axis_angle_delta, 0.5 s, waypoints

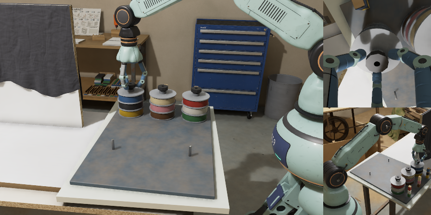R 601 -192 189, -1 0 -100, -64 77 1, 43, tips 0 -30 147, 26 15 146, -25 15 147. Base. Camera 411 840 554, 6 -91 -41, -100 -7 2

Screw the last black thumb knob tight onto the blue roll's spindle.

position: 0.0 0.0 0.0; rotation: 0.00 0.00 1.00 19.6; gripper: 2.1; thumb: 0.0 0.6 -0.1; index: -0.7 -0.4 -0.1; middle: 0.7 -0.4 -0.1
